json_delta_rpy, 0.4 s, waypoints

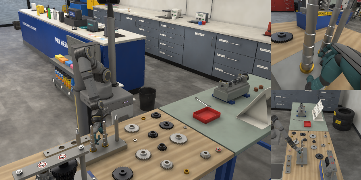R 457 -229 868, 54 21 -82, 37 -93 0, 37, tips 11 5 91, 12 73 91, 5 36 62. Base. Camera 1540 -784 1733, -74 53 -41, 58 81 0

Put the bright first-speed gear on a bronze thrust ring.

{"arm": {"position": {"x": -26.1, "y": -9.2, "z": 139.5}, "rotation": {"roll": 0.0, "pitch": 0.1, "yaw": 0.1}, "grip": 0.34, "thumb": {"thumb_x": 2.1, "thumb_y": 7.8, "thumb_z": -0.5}, "index": {"index_x": 1.0, "index_y": -7.2, "index_z": -0.5}, "middle": {"middle_x": 0.0, "middle_y": 0.0, "middle_z": 0.5}}, "base": {"forward": -0.1, "left": 0.0, "turn_left": 0.0}}
